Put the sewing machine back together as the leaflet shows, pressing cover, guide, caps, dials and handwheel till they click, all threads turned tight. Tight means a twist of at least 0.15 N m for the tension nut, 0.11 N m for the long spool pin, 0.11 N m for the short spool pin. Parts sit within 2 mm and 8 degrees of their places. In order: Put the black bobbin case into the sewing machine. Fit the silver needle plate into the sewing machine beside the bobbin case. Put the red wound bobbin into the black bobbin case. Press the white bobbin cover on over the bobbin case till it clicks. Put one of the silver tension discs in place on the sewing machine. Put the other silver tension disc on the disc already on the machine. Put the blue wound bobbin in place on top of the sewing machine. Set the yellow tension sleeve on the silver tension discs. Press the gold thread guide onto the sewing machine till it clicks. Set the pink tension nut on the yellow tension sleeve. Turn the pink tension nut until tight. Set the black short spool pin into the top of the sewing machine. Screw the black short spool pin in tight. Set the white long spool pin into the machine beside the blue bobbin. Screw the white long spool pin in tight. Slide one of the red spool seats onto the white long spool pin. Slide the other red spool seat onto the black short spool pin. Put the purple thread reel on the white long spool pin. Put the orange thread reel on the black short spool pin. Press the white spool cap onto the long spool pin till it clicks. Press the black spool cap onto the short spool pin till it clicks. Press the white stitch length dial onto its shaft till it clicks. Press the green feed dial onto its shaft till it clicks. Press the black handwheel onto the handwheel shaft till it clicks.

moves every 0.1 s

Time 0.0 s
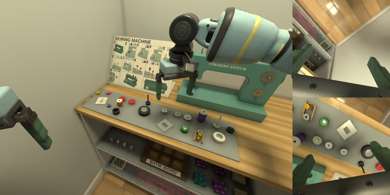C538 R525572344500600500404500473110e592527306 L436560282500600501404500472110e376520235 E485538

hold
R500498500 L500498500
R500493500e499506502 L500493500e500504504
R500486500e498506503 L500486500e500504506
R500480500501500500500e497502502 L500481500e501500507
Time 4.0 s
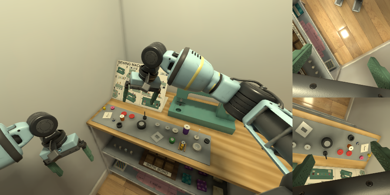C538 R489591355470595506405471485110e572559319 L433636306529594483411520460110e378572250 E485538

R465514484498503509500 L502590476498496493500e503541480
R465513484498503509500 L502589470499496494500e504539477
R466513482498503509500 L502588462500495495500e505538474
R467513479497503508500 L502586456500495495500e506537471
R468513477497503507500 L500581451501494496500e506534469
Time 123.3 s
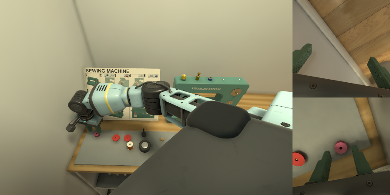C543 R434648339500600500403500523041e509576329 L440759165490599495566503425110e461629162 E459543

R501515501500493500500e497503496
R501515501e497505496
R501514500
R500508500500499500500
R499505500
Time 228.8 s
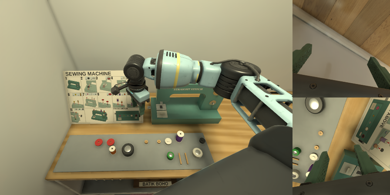C543 R488615346500600500440500580050e563557328 L423759188489599498539503408110e441629179 E478543

R448535481500486501500
R448534481501485501500e450515491
R449534481501485500500e448514487
R448534482500485500500e446516482
R450534482500486500500e447517477
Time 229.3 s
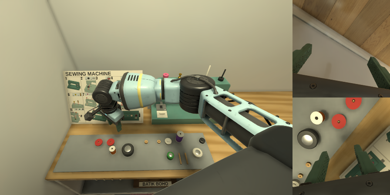C543 R460634335501600500420501560050e535566322 L423759188489599498539502408110e442629178 E478543

R452531483501488501500e449515472
R461525486501491501500e456512472
R470520489500494500500e465509475
R481513494e477506482
R490508496
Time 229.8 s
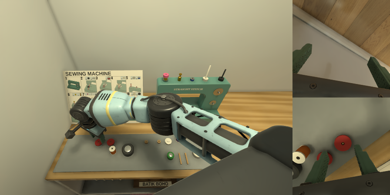C543 R442647328501600500412501548050e513572308 L423759188489599498539502408110e442629178 E478543

R495501500
R499501500
hold
hold
hold
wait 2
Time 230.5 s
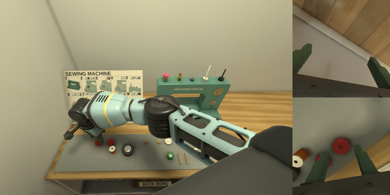C543 R440647328500600500412500548050e512573307 L423759188489599498539503408110e442629178 E478543

R500501501
hold
hold
hold
R499503499500499501500
R499506498
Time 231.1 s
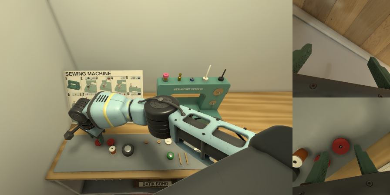C543 R440648328500600500412500548050e512573307 L423759188489599498539503408110e442629178 E478543

R500509498
R500511499
R500512500
R500510500
R500508500
